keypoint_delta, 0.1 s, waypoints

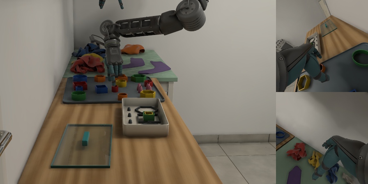R -147 98 2100, -1 100 -1, -99 -1 -11, 96, tips 15 -12 123, 21 106 124, 4 106 125, -13 107 122. L -100 365 1444, 0 100 0, -26 0 97, 46, tips 15 -5 124, 14 -88 125, 6 -44 74, -10 -40 66. Base. Camera 447, 1 27 96, 100 -2 0

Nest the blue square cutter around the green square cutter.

R500500499501499502501501502 L463503568493500502502500496t500500500i500500500m501500500r500500499 B500501500
